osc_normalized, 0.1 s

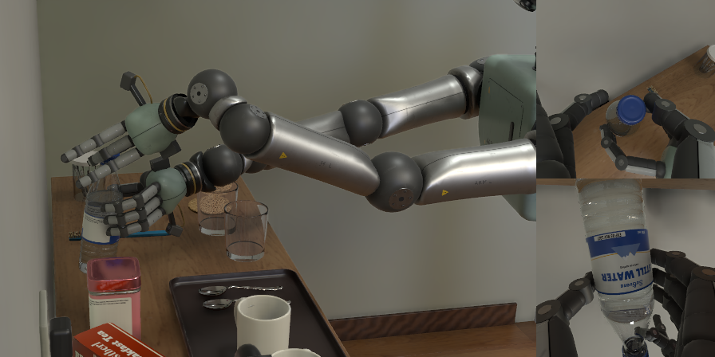R 892 202 113, 87 46 -19, -47 88 0, 52, tips 0 -37 145, 23 31 146, 0 32 146, -23 32 146. L 888 205 216, 74 -39 -55, -47 -88 -1, 39, tips 0 30 145, 23 -100 132, 0 -27 147, -23 -99 132. Camera 771 1621 700, -10 -93 -35, -99 10 3

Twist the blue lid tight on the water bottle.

[0.000, 0.000, 0.000, 0.000, 0.000, 0.000, 0.41, 0.000, 0.000, 0.000, 0.000, 0.000, 0.000, 0.000, 0.000, 0.000, 0.000, 0.000, 0.000, -0.006, -0.002, 0.002, 0.000, 0.000, 0.000, 0.15, 0.000, -0.032, 0.001, 0.000, -0.008, -0.008, 0.000, 0.000, 0.000, 0.000, 0.000, 0.000]
